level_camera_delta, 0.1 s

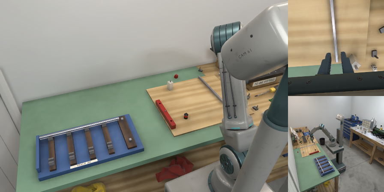R 427 748 925, 0 100 0, 94 0 34, 23. Camera 846, -1 63 78, 100 1 0

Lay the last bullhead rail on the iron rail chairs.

R496503511500500500500
